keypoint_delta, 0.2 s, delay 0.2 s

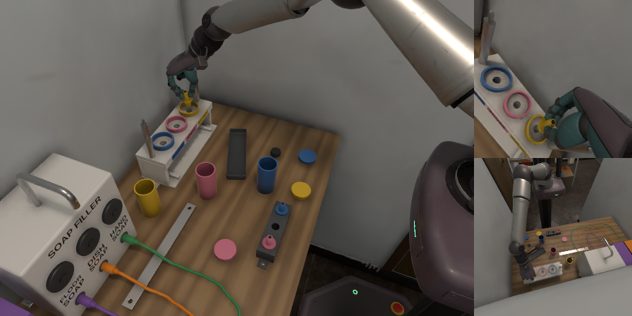R -146 563 778, 5 99 9, -99 4 13, 8, tips 15 34 124, 24 57 126, 6 57 125, -10 42 56, -22 42 51. Base. Camera 735, 0 73 68, 100 0 0

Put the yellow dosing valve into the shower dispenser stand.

R499506503491501502506500500t501510497i499494498m500495498r500499501l500500500 B500500500
